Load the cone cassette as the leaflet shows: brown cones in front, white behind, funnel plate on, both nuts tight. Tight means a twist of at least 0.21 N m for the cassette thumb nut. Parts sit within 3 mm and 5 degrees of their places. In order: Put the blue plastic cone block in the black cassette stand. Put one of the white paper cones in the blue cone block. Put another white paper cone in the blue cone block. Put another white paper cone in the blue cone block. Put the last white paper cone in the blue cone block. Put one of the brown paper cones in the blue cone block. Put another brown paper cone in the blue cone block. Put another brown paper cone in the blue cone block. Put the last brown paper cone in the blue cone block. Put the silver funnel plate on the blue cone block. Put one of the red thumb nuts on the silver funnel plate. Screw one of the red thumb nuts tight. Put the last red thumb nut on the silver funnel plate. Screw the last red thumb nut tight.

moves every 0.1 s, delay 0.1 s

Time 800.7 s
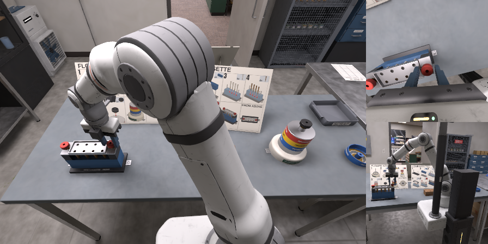C547 R436633352500600501600500502039e499526303

R500500500500446501500
R501499500500450500500
R500499500500468500500
hold
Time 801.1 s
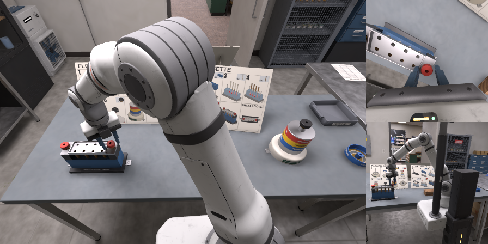C547 R437633352500600501577500563039e499526303

R500500500
hold
R500500500500500500478
hold
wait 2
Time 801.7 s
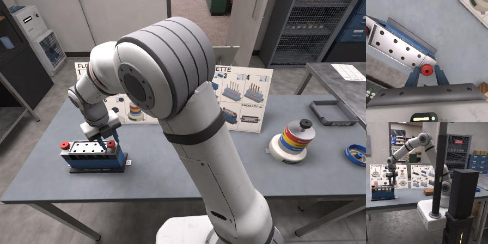C547 R436633352499600501576500564030e499526303

hold
hold
R500500499500504500500
R500500499500522500500
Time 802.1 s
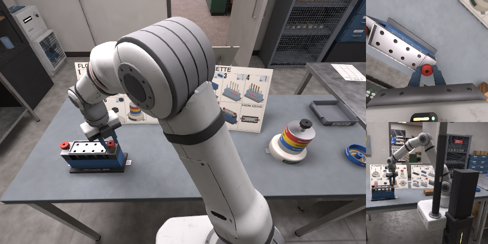C547 R436633352499600501577500564029e499526303

R500500499500541500500
R500500499500551500500
R500500499500554500500
R500500499500554500500
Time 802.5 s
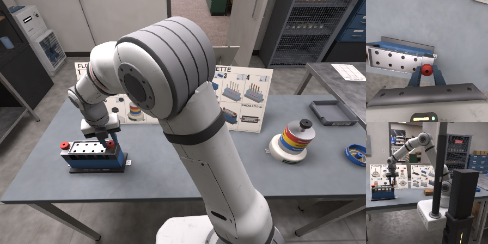C547 R436633352499600501599501511029e499526303

R500500499500554500500
R500500499500554500500
R500500499500554500500
R499500499500554500500
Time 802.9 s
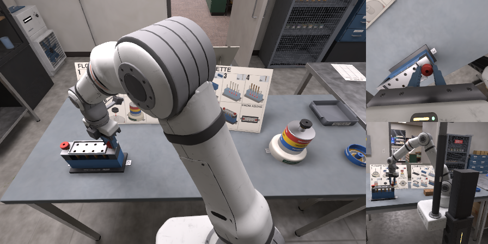C547 R437633352499600501571501430029e499526302

R499500499500554500500
R499500500500554500500
R499500500500553500500
R499500500500553500500
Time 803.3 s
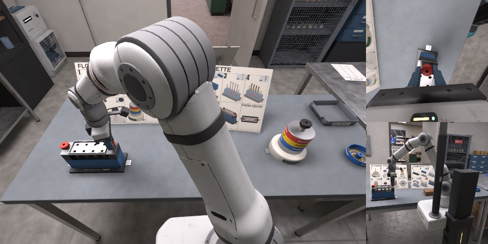C547 R437633352500600501501501400029e499526303

R499500500500554500500
R499500500500554500500
R499500500500553500500
R499500500500553500500
